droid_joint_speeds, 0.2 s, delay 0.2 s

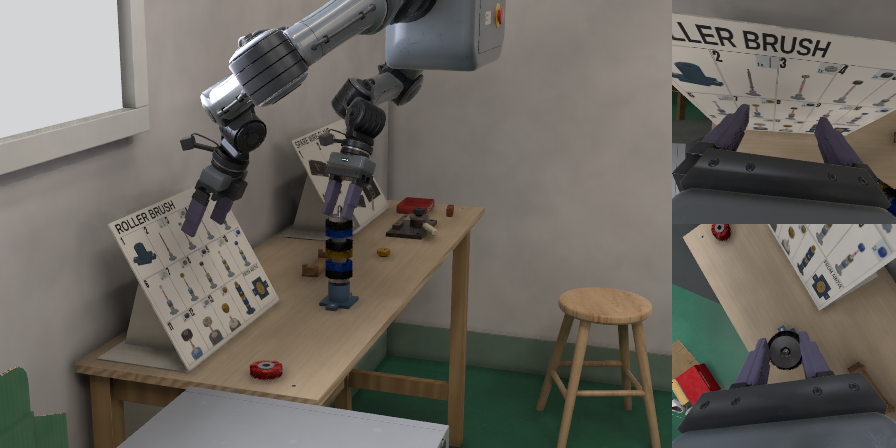R joints 36 35 -87 127 -49 -55 -104, 222 9 207, 16 42 -90, 94 -35 0, 43. L joints 36 68 -69 125 -47 -46 -64, 398 279 233, 43 -4 -90, -9 -100 0, 92. Torso joints 615. Base. Camera -468 1934 709, 33 -91 -25, -94 -34 0

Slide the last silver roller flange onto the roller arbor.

[0.00, 0.00, 0.00, 0.00, 0.00, 0.00, 0.00, 0.37, 0.00, 0.00, 0.00, 0.00, 0.00, 0.00, 0.00, 0.02, 0.000, 0.000, 0.000, 0.00]
